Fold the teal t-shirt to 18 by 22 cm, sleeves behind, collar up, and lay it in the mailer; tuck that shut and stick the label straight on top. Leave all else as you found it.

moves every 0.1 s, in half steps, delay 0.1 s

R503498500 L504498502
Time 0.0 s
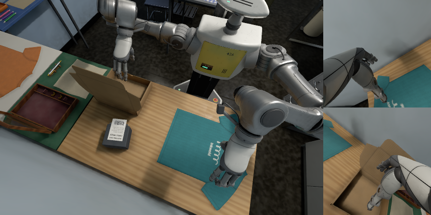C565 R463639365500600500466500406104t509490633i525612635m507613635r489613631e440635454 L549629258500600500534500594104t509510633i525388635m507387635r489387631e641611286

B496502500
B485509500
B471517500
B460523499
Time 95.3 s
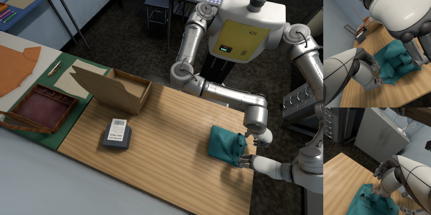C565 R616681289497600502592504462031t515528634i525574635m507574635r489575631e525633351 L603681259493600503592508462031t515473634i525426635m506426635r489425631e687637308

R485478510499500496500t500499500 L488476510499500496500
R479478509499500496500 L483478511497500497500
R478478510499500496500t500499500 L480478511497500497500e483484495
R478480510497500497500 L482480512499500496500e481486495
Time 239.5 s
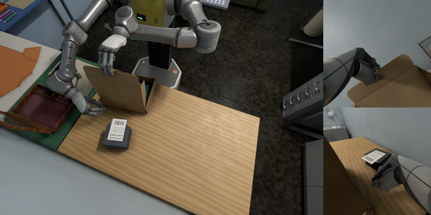C565 R421682332555582516529500404000t517544634i525555636m507554635r489555632e379646436 L446619346479573435522569569000t517458634i525442635m506443635r488442632e550604379

L503504510473500508500t501481492
L503506510475500507500t501481492
L503506510476500509500t500481492
L502506512476500509500t500481492
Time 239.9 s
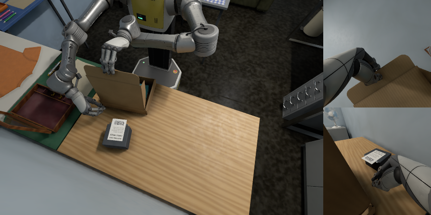C565 R421681332555582516529500404000t517544634i525555636m507554635r489555632e379646436 L446620347476560424518580558000t517458634i525441635m506443635r488442632e549608378

L503508510475500507500t500480493i498512495
L503506510476500509500t500481493e495520497
L503508510478500508500t500481493
L502508509479500506500t500481493
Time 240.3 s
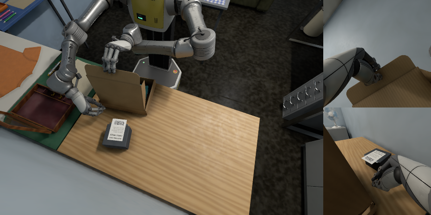C565 R421681332555582516529500404000t517544634i525555636m507554635r489555632e379645436 L447621349473546415513589544001t517458634i525440636m506443636r488442632e548612377

L502508506482500507500t500481493i497514494m500507496
L502510506484498505500t500481493
L502510506488498504500t500482493
L501510504490500503500t500482493
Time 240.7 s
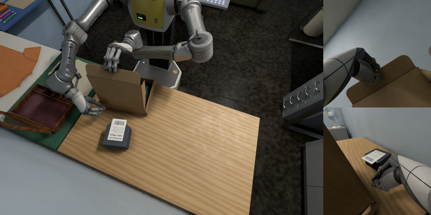C565 R421681332555582516529500404000t517544634i525555636m507554635r489555632e379646436 L447622350472534410510594532001t517458633i524440636m507442635r488441632e547616377

Lt499482493
Lt499483493
L500504497498500501500t499483494
Lt499483494m499508496
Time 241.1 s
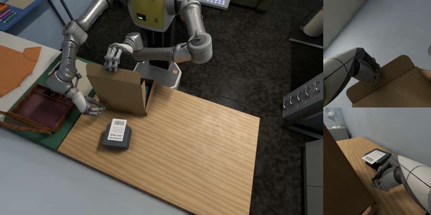C565 R421681332555582516529499404000t517544634i525555636m507554635r489555632e379645436 L447622351471531409509595529000t517457633i524440636m507442635r488441632e547618377

Lt499483494
Lt499483494
L499504496t499483494
Lt498483494
L499508496t498483494
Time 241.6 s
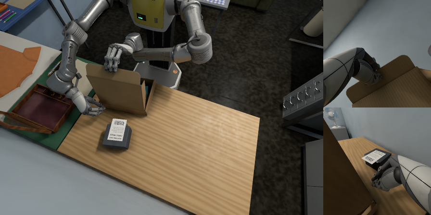C565 R421681332555582516529499404000t517544634i525555636m507554635r489555632e379645436 L447622351471530409509595529000t517457633i524440636m506442635r488441632e547618377

L499510493500498503500t498484494
L499512493498498501500t498484494r501506497
L499514496498498501500t498484494e496506498
L499516496497498503500t498485494m500509495e493504498
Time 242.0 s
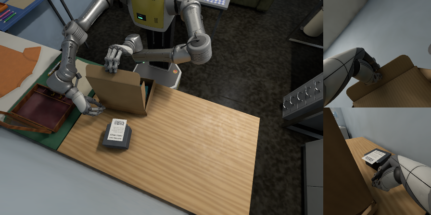C565 R421681332555582516529499404000t517544634i525555636m507554635r489555632e379646435 L447624350472529408508596528000t518456633i524441635m506442636r489441632e546619377

L499518496496498501500t497485494e492512499
L499518498496498501500t497486494
L499520498497498503500t497486495
L499520498497500503500t497486494r500505498
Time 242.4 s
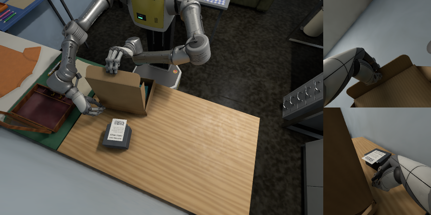C565 R421681332555582516529499404000t517544634i525555636m507554635r489555632e379645435 L447625350472525407507597524000t518456633i524441635m507442635r489441632e545620377

L499520498496500501500t497486495
L499520498496498501500t497485494i499511496
L500518500494498502500t497485494
L500518500494498502500t497485494
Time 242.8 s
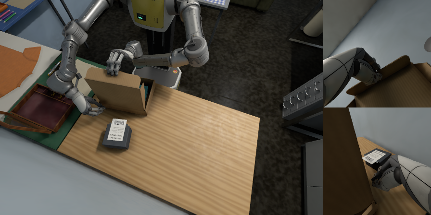C565 R421681332555582516529499404000t517544634i525555636m507554635r489555632e379645435 L447628350473520406505598519000t517456633i525443635m507442635r489442631e543624376

Re506498495 L499518498496498501500t497485494i498510496e496526501
L499516498496498501500t497484494e496532501
L499516498496498501500t497484494i498509496e498536501
L499514496t497484493r500503499e501532502
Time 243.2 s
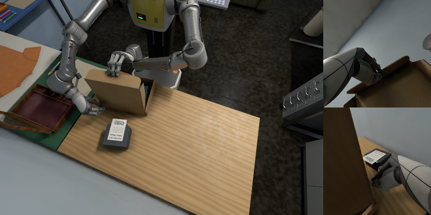C565 R421681332555582516529499404000t517544634i525555636m507554635r489555632e379645436 L447630350473515405503599515000t517457634i525443635m507442635r489442631e543627376

L499514496497500500500t497484493e504530502
L499510498497500500500t497483493e500528503
L499510498498498501500t497483494e497526503
Lt497483494m499508497e498516501
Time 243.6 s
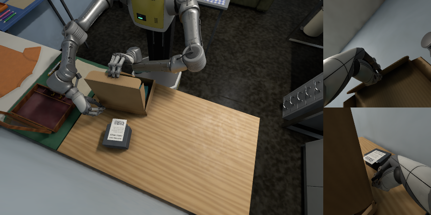C565 R421681332555582516529499404000t517544634i525555636m507554635r489555632e379645436 L447632350474512404502599512000t517458634i525443634m507443634r489443631e543634377

Lt497483493i498508497
L499504498502500499500t497482493
Lt497482493
L500504500t496484493
L503504503t496485494i499507497m500507496e504514502
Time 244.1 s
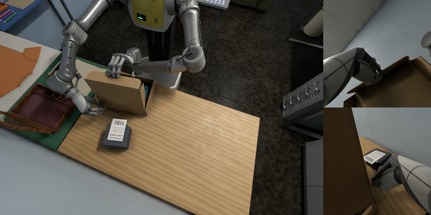C565 R421681332555582516529500404000t517544634i525555636m507554635r489555632e379645436 L447632350474511404503599511000t517458634i525443635m506443635r489443631e543635377

L502502506502502499500t496486495i499506498m500507497r500502499e507516502
L503500510t496487495e505520503
L503500513502500499500t496487495i499505498m500506497e503522503
L503500513t495488495r500501500e503522503
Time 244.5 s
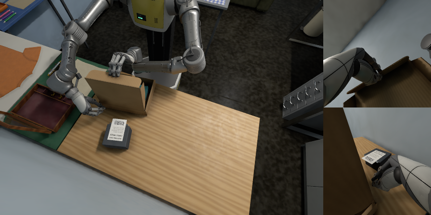C565 R421681332555582516529500404000t517544634i525555636m507554635r489555632e379645436 L448632352473512404503599511000t517458634i525443635m506443635r489443631e544637377

L504498515500498500500t495488495e498524504
L504498517t495488496e501526504
L504500517t495488496i499504499m499505498e501526504
Rt501503499i500498499 L504502517500500500500t495488496e501524504
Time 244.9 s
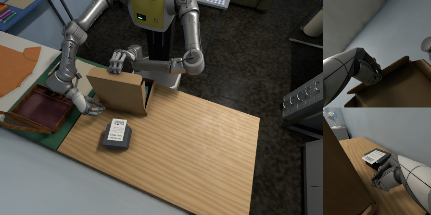C565 R421681332555582516529500404000t517544634i525555636m507554635r489555632e379645436 L448632355474511404503599511000t517458634i525443634m507443634r489443631e545642378

L505502519498498501500t495489496r500502499e501526504
Ri499497499 L505502522t495489496e497526505
Ri499497499 L506504523t495489496e498528507
L506504523499500498500t495489496e499530508
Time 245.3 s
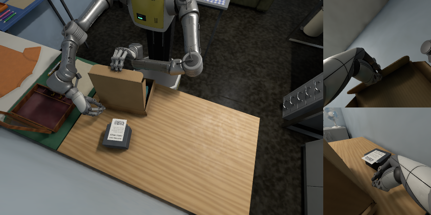C565 R421681332555582516529500404000t517544634i525555636m507554635r489555632e379645436 L449632360474510404502599510000t517458634i525443635m506443635r489443631e544647379

Rt500504499 L506506523t495489496e502532509
Rt500504499 L507508525500498500500t495489496e495532509
R503498503 L507508525t495489496r500501500e498534510
R507500502 L507510528498498501500t495489496e497540513
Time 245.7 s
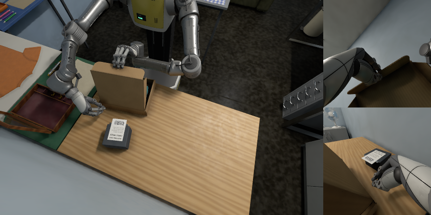C565 R421681332555582516529500404000t517544634i525555635m507554635r489555632e379645436 L451633365475510404503600509000t517458634i525443635m506443635r489443631e544653381

R511502501500500497500 L507514528t495489496e499552518
R519506498 L507514528t495489496r500502499e498556522
R523508497502502496500 L507516528500498500500t495489496e499558524
R529510497502502496500 L507518528t495489496e500558526
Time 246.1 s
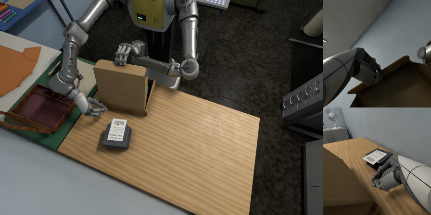C565 R424683332556581517529499404000t517544634i525555635m507554635r489555632e380646435 L452636371475508403502600508000t517458634i525443635m506443635r489443632e544662384

R529512497502502496500 L507520528499498498500t495489496m500506497e503558529
R534512498501502494500 L507520525t495489496e504554530
R536512500501502494500 L506520523t495489496e505552532
R532512502501502494500 L508520522t495489496e504540525
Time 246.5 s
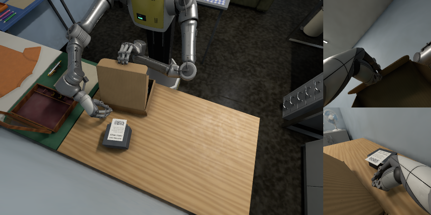C565 R432686330560578517528500404000t517544634i525555635m507554635r489555632e384649434 L454641377476508403502600507000t517458634i525443635m507443635r489443631e544677392

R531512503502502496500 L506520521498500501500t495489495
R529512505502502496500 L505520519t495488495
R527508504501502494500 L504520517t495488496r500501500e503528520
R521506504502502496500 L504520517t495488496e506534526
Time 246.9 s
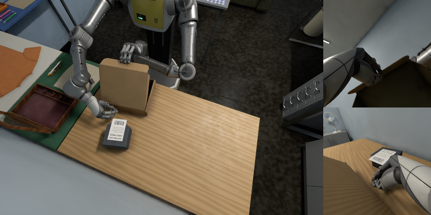C565 R437688331563576517527500404000t517544634i525555635m507554635r489555632e385651433 L455644381476506403502600506000t517459634i525443635m507443635r489443631e544681394

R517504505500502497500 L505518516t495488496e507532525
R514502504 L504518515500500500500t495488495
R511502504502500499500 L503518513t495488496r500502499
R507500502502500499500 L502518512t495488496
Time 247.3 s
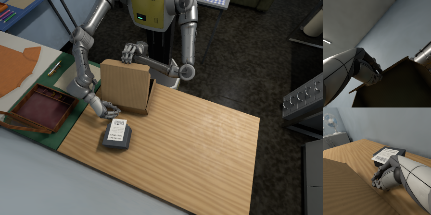C565 R441689331564575517526500403000t517544634i525555635m507554635r489555632e386653434 L456648384476506403501600506001t517459634i525441636m507441635r489442632e545687398

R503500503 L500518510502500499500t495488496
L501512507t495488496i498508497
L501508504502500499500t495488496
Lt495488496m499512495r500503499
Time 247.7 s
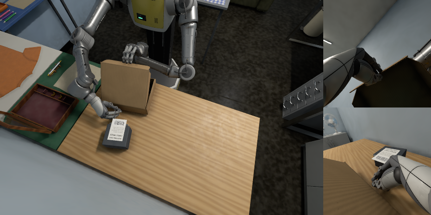C565 R441690331565574517526500403000t517544634i525555635m507554635r489555632e386654434 L456649385476505403501600505004t517459634i525440636m507438637r489441632e546688400

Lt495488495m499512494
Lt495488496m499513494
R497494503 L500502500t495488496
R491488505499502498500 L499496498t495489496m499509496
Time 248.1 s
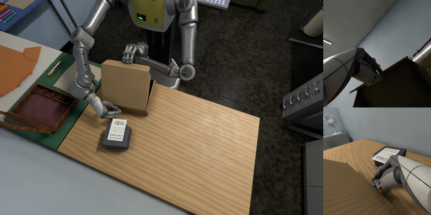C565 R441690331565574517526500403000t517544634i525555635m507554635r489555632e386654434 L456650386476505403501600505001t517459634i525442635m507441635r489442632e546689400

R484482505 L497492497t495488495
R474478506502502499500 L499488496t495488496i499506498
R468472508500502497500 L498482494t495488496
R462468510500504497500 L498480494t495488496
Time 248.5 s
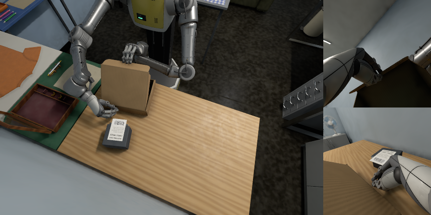C565 R436685332566573516524500403000t517544634i525555635m507554635r489555632e382652436 L456648384476506403502600506000t517459634i525442635m506442635r489443632e545688399

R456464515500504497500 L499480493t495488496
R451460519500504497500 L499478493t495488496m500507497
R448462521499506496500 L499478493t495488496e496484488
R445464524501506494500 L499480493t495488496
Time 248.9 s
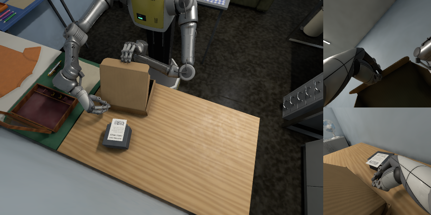C565 R427678335568572514521500402000t517544634i525555635m507554635r489555632e376651439 L455644383476506403502600506000t517458634i525443635m506443635r489443632e545686398

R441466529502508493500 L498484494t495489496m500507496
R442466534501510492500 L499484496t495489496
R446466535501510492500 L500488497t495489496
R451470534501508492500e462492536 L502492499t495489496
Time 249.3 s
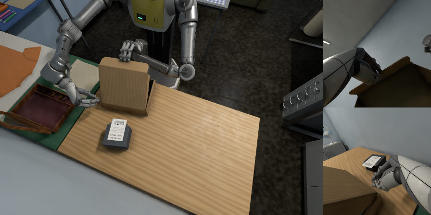C565 R415671340572568509514499401000t517544634i525555635m507554635r489555632e366650447 L455641381476506403502600506000t517458634i525443635m507443635r489443632e544684396

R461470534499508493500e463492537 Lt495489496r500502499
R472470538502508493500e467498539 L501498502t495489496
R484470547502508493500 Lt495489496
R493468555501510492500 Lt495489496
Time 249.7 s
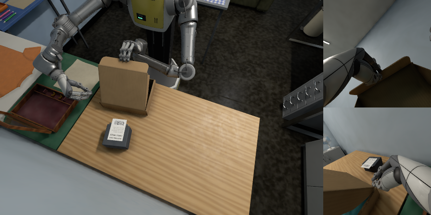C565 R406664349577564504506499400000t517544634i525555635m507554635r489555632e355649459 L455640381476506403502600506000t517458634i525443635m507443635r489443632e544683396

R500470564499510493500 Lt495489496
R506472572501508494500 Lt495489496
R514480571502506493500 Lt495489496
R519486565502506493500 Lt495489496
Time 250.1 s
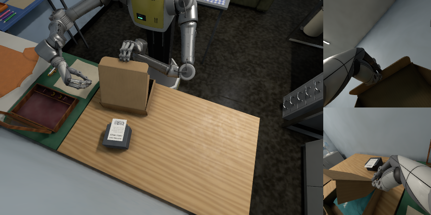C565 R407659362579561499500499400000t517544634i525555635m507554635r489555632e348649471 L455640381476506403502600506000t517458634i525443635m507443635r489443632e544683396

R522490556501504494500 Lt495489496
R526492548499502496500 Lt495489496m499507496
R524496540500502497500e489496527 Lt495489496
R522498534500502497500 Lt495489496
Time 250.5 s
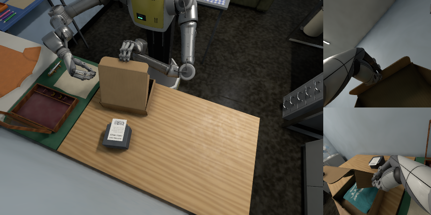C565 R411657373581558496496499400000t517544634i525555635m507554635r489555632e343650482 L455640381476506403502600506000t517458634i525443635m507443635r489443632e544683396

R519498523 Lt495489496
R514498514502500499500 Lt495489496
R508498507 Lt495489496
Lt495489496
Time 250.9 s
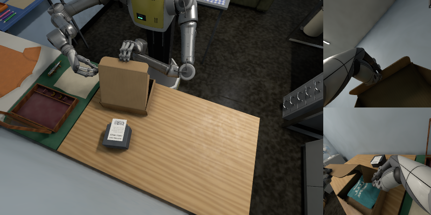C565 R414657377582557496495500400000t517544634i525555635m507554635r489555632e342649486 L455640381476506403502600506000t517458634i525443635m507443635r489443632e544683396

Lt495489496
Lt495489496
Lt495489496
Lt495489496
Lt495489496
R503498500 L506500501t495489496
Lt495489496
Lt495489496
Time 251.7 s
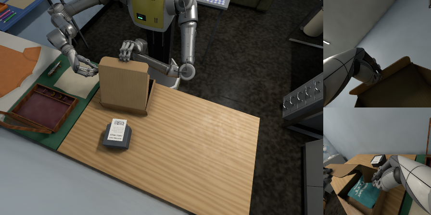C565 R414657377582557496495500400000t517544634i525555635m507554635r489555632e342649486 L455640381476506403502600506000t517457634i525443635m507443635r489443632e544683396

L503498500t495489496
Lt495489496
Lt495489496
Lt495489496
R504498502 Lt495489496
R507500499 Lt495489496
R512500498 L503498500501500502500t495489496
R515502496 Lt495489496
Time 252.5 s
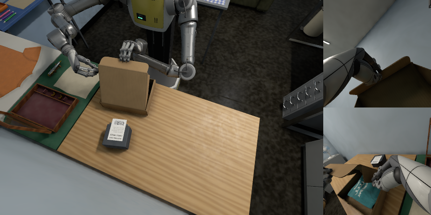C565 R415657377582557496495500400000t517544634i525555635m507554635r489555632e342649485 L455640381476506403502600506000t517458634i525443635m507443635r489443632e544683396

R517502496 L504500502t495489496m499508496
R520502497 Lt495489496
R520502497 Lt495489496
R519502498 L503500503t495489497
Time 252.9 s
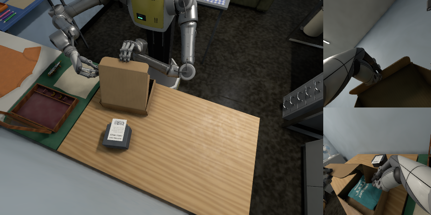C565 R418658376582557496495500400000t517544634i525555635m507554635r489555632e343650483 L455640381476506403502600506000t517458634i525443635m506443635r489442632e544684396

R517500499t501503498i500498499 L504502505t495489497
R513502503 L503504507498500501500t495489496
R508504507 L503506507t495489496
R506506508 L503510510498498501500t495489496
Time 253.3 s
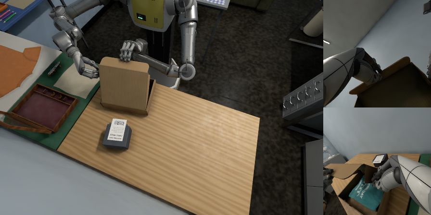C565 R421658376582557496495500400000t517544634i525555635m507554635r489555632e344651482 L455641381476506403501600506000t517458634i525443635m506443635r489443632e544684396

R505508509 L504512515497498503500t495489496r500501500
R505510509 L504516515496500501500t495489496
R505510509 L505518516t495489496r500502499e505504503
R506512511 L505520516497500503500t495489496
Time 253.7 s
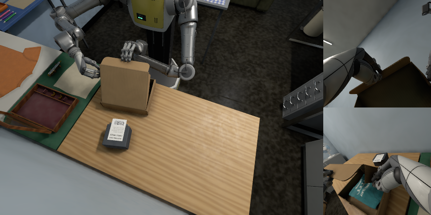C565 R421661378582557496495500400000t517544634i525554635m507554635r489555632e343653484 L456644384477503403501600503000t517458634i525443635m506443635r489442632e545686398

R504512512 L505520516497500503500t495489496
R504514512 L505522516496498501500t495489496r500501500
R505514509 L505524516496498501500t495489496
R505516509 L505526516496500501500t495488496
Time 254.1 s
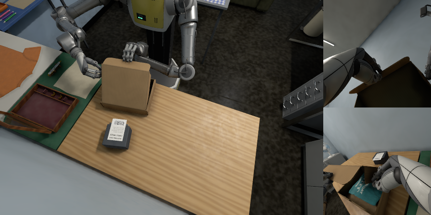C565 R422664380582557496495500400000t517544634i525554635m507554635r489555632e343655486 L456649387477500403500600500000t517458634i525443635m506443635r489442632e546689400

R506516511 L505526516497500503500t495488496r500502499
R506516511 L505526516497500503500t495488496
R505516509 L504526515496500501500t495488496e507520518
R503514507 L506526513496500501500t495488496r500501500e509524524
